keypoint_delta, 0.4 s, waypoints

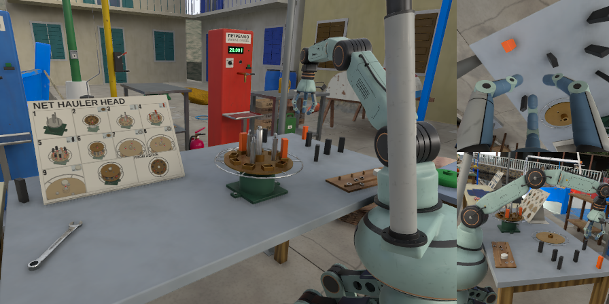R 367 243 1398, -3 100 -2, -30 -3 -95, 39, tips 0 -28 146, 24 14 146, -24 14 147. Base. Camera 403, 1 31 95, 100 -2 0

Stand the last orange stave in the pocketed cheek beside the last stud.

R534523554510499497501501510t500500500i500499500m500499499 B500500500
